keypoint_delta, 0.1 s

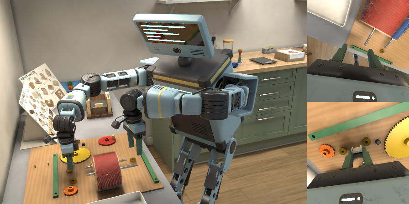R -395 737 1162, 0 100 1, -25 -1 97, 26. L -94 609 1073, 0 100 0, -49 1 87, 62. Base. Camera 1620, -1 36 93, 100 4 0

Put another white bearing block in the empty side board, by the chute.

R486477532490499530510499481 L500500500
